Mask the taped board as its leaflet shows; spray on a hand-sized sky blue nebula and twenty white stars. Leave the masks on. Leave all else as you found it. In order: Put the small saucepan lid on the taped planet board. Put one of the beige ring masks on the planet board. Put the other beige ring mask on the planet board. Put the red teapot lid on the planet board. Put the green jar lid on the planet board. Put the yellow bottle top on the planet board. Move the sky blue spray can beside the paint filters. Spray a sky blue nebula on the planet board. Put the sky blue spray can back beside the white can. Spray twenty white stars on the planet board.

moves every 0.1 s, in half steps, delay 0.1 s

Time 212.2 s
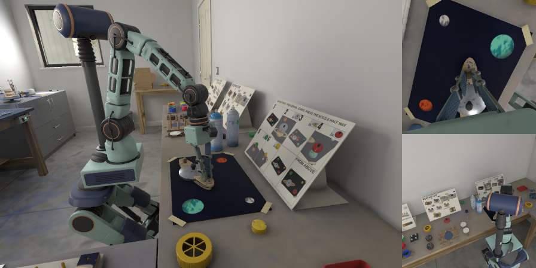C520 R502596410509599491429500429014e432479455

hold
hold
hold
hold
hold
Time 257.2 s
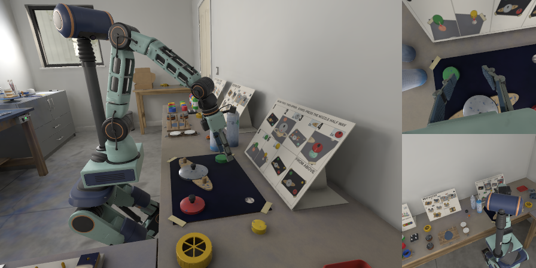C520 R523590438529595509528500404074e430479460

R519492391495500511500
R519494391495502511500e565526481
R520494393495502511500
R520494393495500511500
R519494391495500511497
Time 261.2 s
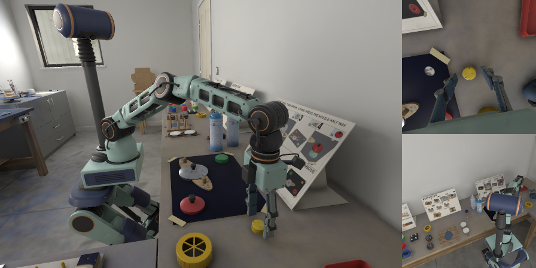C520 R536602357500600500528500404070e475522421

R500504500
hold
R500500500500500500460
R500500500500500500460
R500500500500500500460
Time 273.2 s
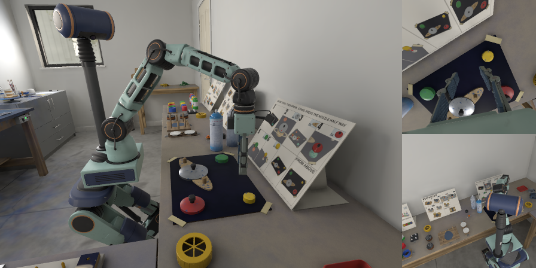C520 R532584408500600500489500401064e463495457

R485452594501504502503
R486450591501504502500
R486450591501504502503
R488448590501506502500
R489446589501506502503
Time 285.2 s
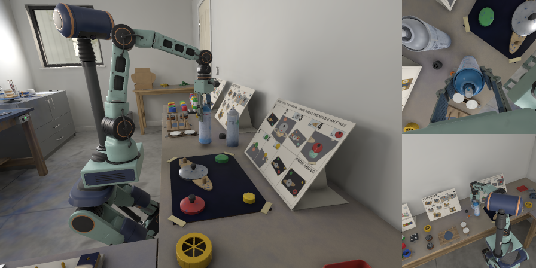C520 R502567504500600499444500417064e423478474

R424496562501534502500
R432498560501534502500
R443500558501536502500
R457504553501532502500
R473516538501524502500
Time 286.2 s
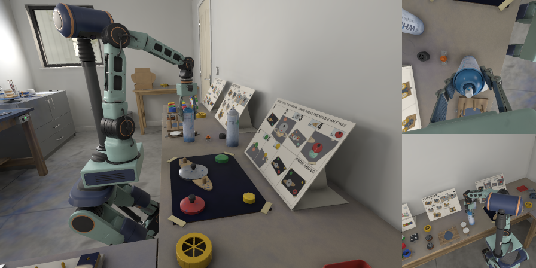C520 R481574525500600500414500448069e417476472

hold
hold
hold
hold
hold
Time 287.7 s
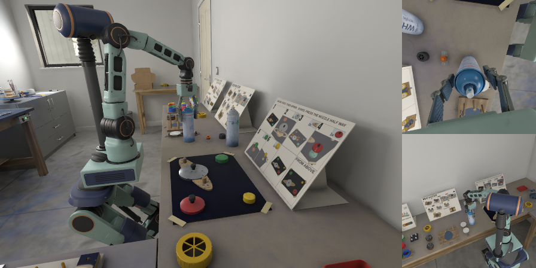C520 R481574526500600500414500448082e417476472

hold
hold
hold
hold
hold
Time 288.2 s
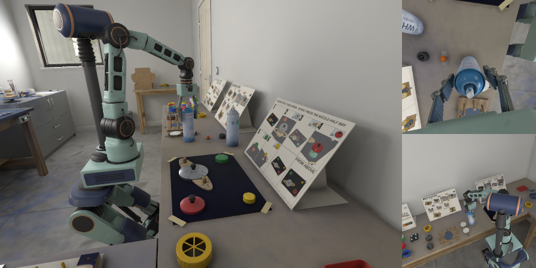C520 R481574526500600500414500448082e417476472

hold
hold
hold
hold
hold
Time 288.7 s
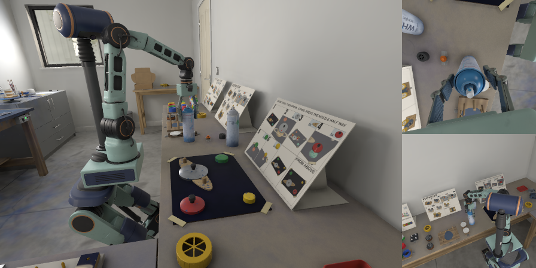C520 R481574526500600500414500448082e417476472

hold
hold
hold
hold
hold
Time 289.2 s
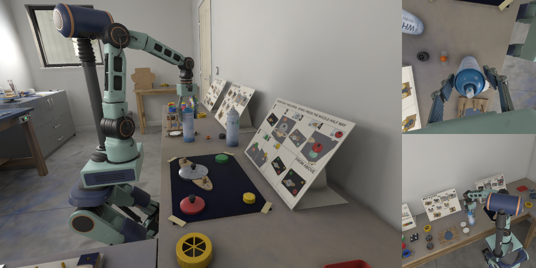C520 R481574526500600500414500448082e417476472

hold
hold
hold
hold
hold
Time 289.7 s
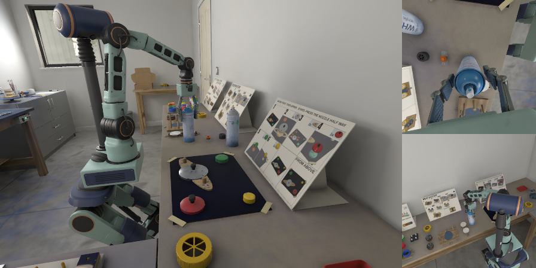C520 R481574526500600500414500448082e417476472

hold
hold
hold
hold
hold
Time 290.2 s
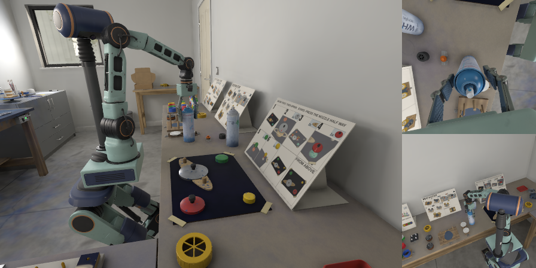C520 R481574526500600500414500448082e417476472

hold
hold
hold
hold
hold
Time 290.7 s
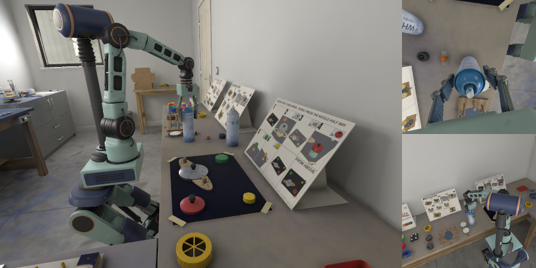C520 R481574526500600500414500448082e417476472

hold
hold
hold
hold
hold
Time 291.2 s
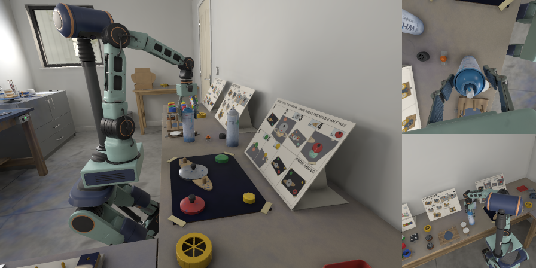C520 R481574526500600500414500448082e417476472

hold
hold
hold
hold
hold
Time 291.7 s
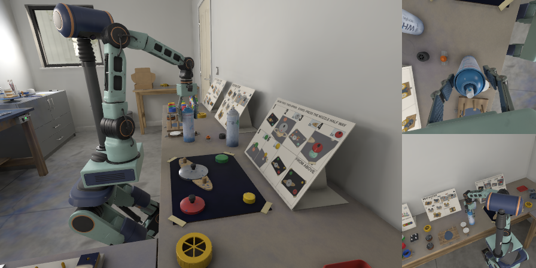C520 R481574526500600500414500448082e417476472

hold
hold
R500490500500504500500
R500476500500508500493
R500458500500514500500
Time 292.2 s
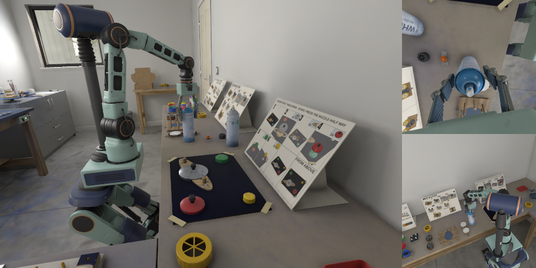C520 R481572525500600500413500450082e417476472

R500444500500520500490
R500436500500522500500
R500436500498520501500
R500452500498516501500
R500472500500510500500
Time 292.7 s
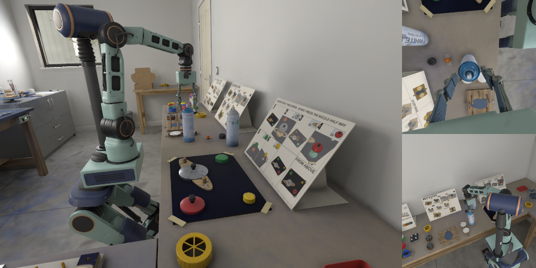C520 R481557525500600500406500466069e415476469

R500486500500504500500
hold
hold
R498502501500500500460
R500500500500500500460
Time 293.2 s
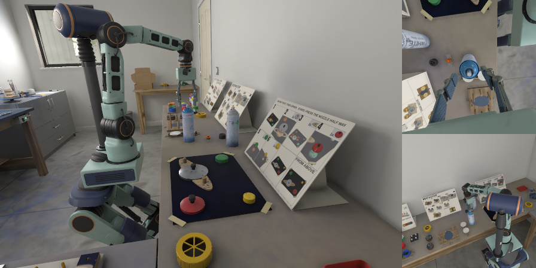C520 R481554525500600500405500469069e414476468

R500500500500500500460
R500500500500500500460
R500500500500500500460
R500500500500500500466
hold
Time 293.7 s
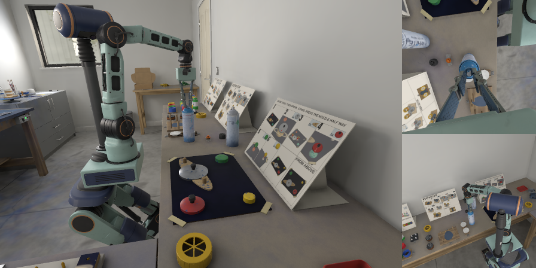C520 R481554525500600500405500469013e414476468

hold
hold
hold
hold
hold
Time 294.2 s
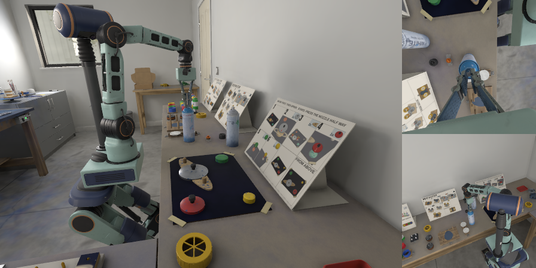C520 R481554525500600500405500469010e414476468

hold
hold
hold
R503500493503500500500
R504500485507500503500
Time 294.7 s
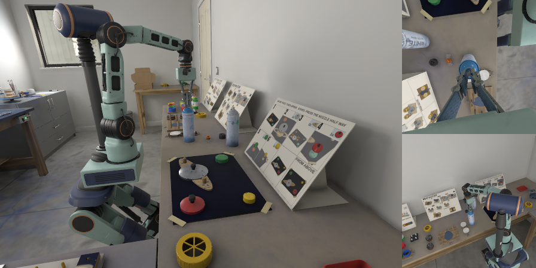C520 R481554525500600500405500469010e414476468

R511498470515500504500
R514500458522500507500
R518502446529500509500
R519504440530500511500
R520510439530500511500
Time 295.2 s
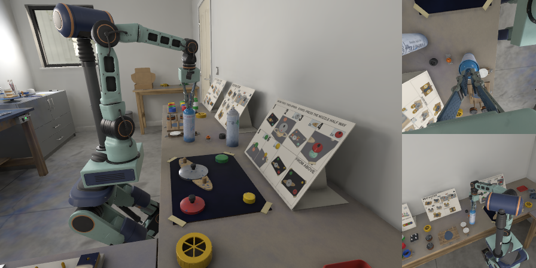C520 R484554515494598521405500469010e412475461

R522512441530500511500
R520516445529500509500
R516516454523500508500
R512514469515500504500
R507510483508500501500
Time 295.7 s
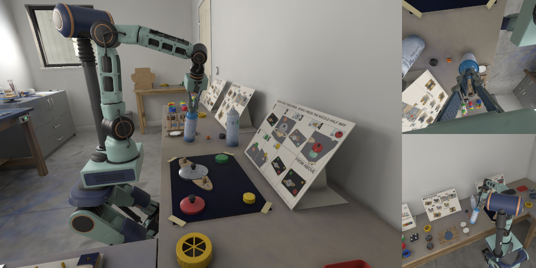C520 R489557500485588545405500469010e414476460

R503504493
hold
hold
hold
R500502500500500500500
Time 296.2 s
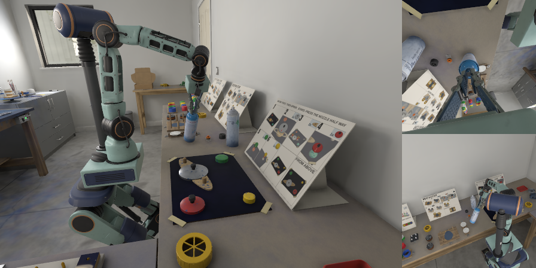C520 R489557499484587548405500469010e415476461

hold
hold
hold
hold
hold
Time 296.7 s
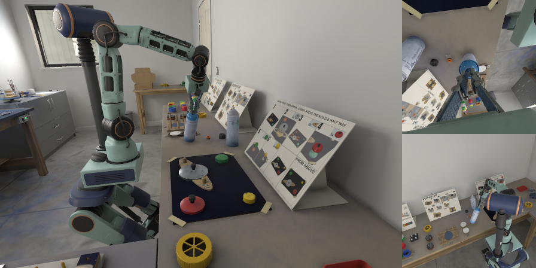C520 R490557498484587548405500469010e415476461

R500506503
R499510506
hold
hold
hold
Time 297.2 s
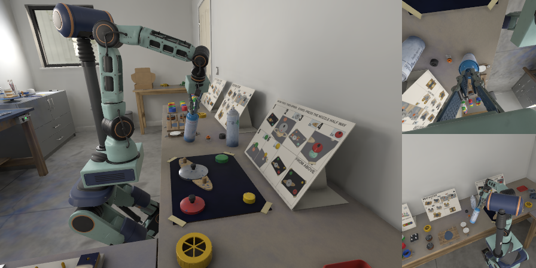C520 R490558498484586548405500469010e415476462

hold
hold
hold
hold
hold
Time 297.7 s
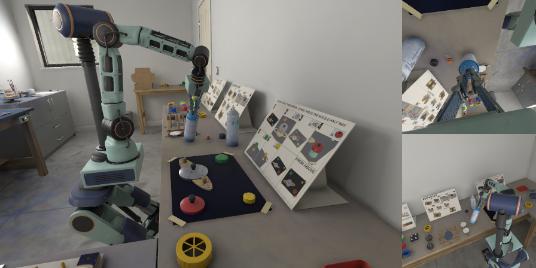C520 R490558499484587548405500469010e415476462

R497512507
R497516507
R497516507
hold
hold
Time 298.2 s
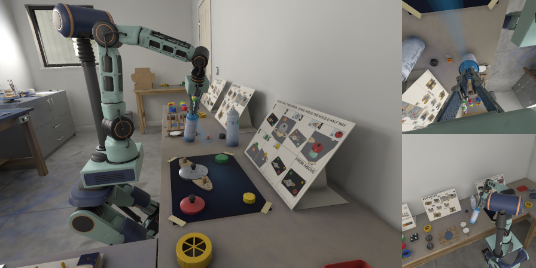C520 R489558499485586548405501469010e415476461

hold
hold
hold
hold
hold
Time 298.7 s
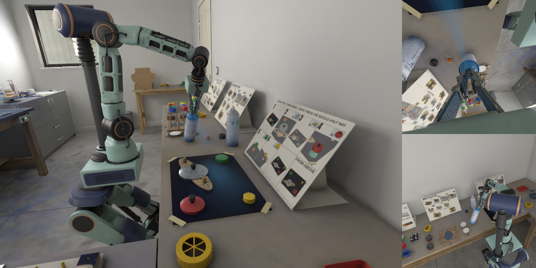C520 R489558499485586548405500469010e415476461

hold
hold
hold
hold
hold
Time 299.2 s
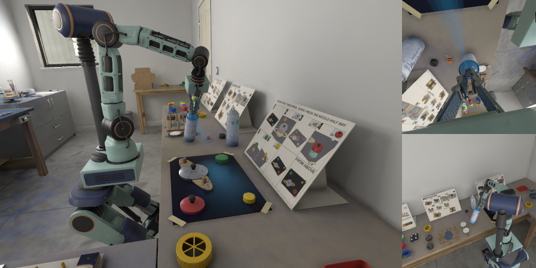C520 R489558499485586548405500469010e415476461

hold
hold
hold
hold
hold
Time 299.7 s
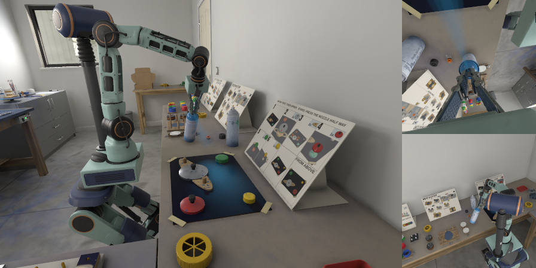C520 R489558499485586548405500469010e415476461

hold
hold
hold
hold
hold
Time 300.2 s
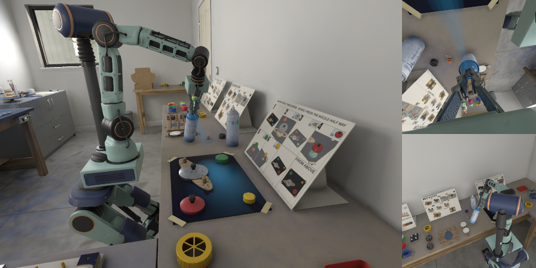C520 R489558499485586548405501469010e415476461

hold
hold
hold
hold
hold
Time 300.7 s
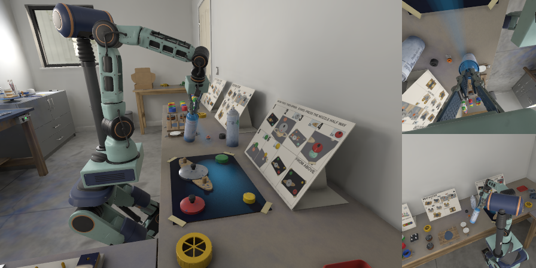C520 R489558499485586548405501469010e415476461

hold
R499512506
R500506503
R500500500
hold
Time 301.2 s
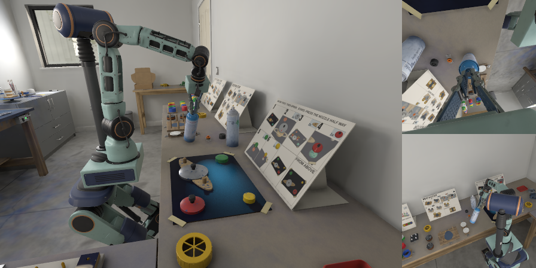C520 R490558498485586548405500469010e415476461

R500502503
hold
hold
hold
hold
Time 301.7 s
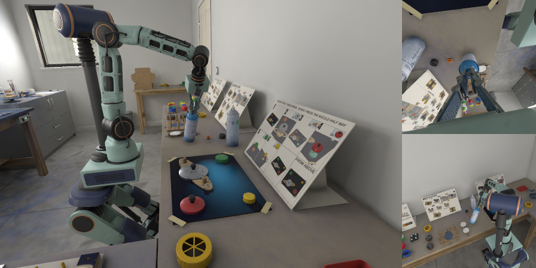C520 R490557499485587548405500469010e415476461

hold
hold
hold
hold
hold
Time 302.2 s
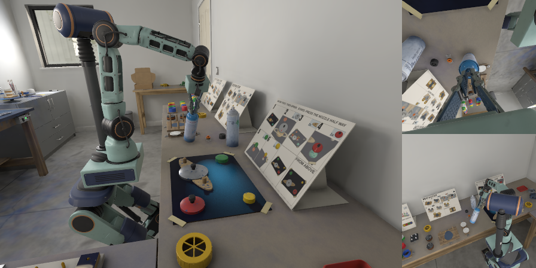C520 R489557498485587548405500469010e415476461

hold
hold
hold
hold
hold
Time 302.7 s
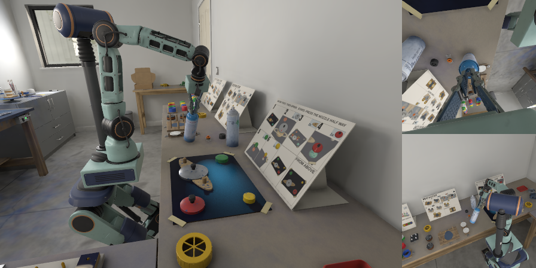C520 R489557498485587548405500469010e415476461

hold
hold
hold
hold
hold
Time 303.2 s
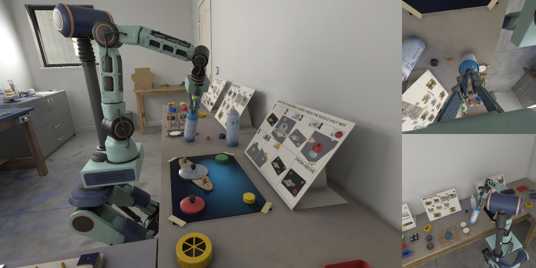C520 R489557498485587548405500469010e415476461

hold
hold
hold
hold
hold
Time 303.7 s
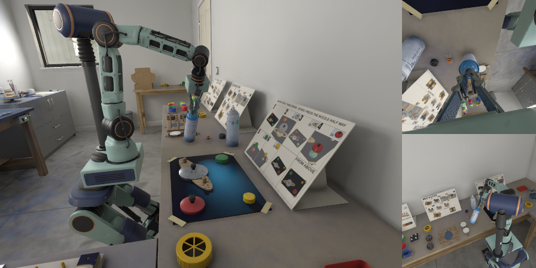C520 R489557498485587548405500469010e415476461

hold
hold
hold
hold
hold
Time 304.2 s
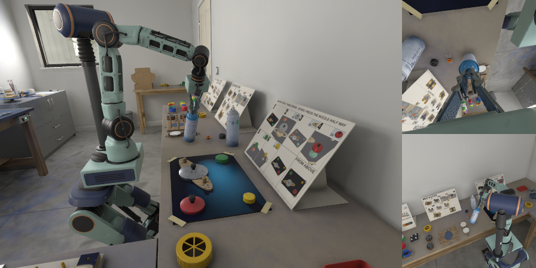C520 R489557498485587548405500469010e415476461

hold
hold
hold
hold
hold
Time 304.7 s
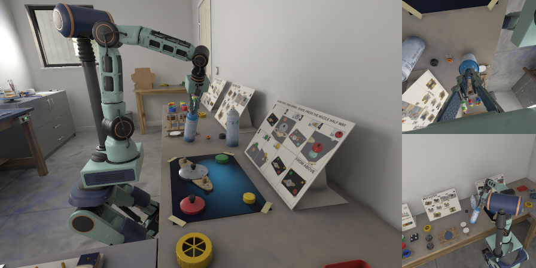C520 R489557498485587548405500469010e415476461

hold
hold
hold
hold
hold
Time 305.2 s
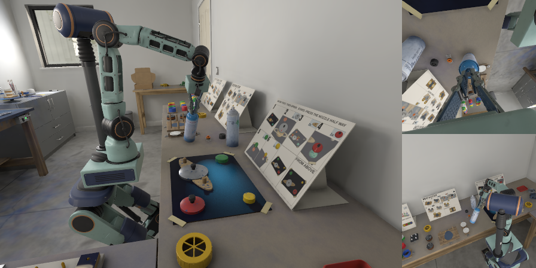C520 R489557498485587548405500469010e415476461

hold
hold
R497500507497500500500
R496498515492500499500
R489494530485500496500
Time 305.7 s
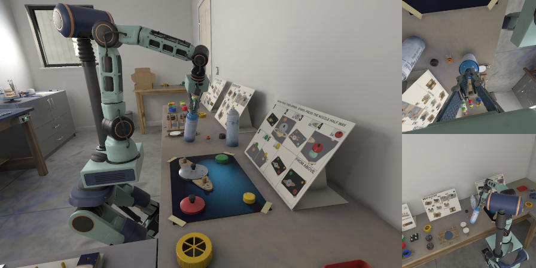C520 R489557499485587546405500469010e415476461

R486490542478500493500
R481490553471500491500
R480490561469500490500
R477494565469500490500
R479498564469498490500
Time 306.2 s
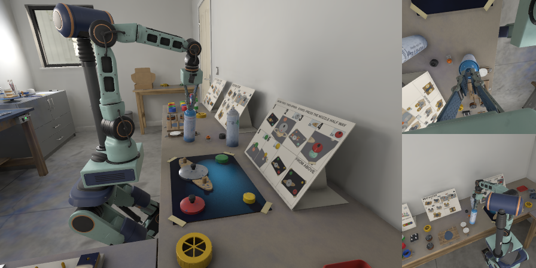C520 R485554512493597523405500469010e411475459

R482502557471498491500
R484506550475500493500
R488506535484500494500
R492504520490500497540
R497504510496500498540
